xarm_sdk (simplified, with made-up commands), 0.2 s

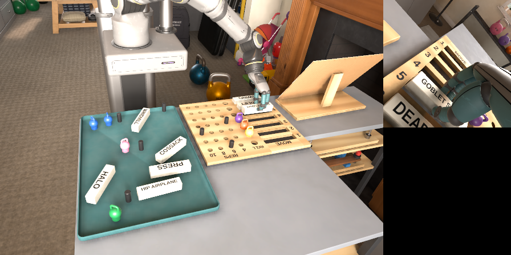R 382 390 46, 0 0 -100, 100 2 0, 19, tips 12 24 104, 17 55 105, 3 56 105. Base. Camera 1096 -95 548, -76 26 -60, 29 96 5
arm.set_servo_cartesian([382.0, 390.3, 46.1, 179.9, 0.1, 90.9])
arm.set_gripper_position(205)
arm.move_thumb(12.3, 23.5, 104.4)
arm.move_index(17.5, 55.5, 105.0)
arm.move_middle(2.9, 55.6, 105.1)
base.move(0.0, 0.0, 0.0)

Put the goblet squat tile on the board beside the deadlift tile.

arm.set_servo_cartesian([381.3, 390.2, 41.4, 179.9, 0.0, 90.9])
arm.set_gripper_position(50)
arm.move_thumb(13.6, 36.1, 100.7)
arm.move_index(17.2, 47.9, 103.0)
arm.move_middle(3.2, 51.6, 103.8)
base.move(-0.1, 0.0, 0.0)
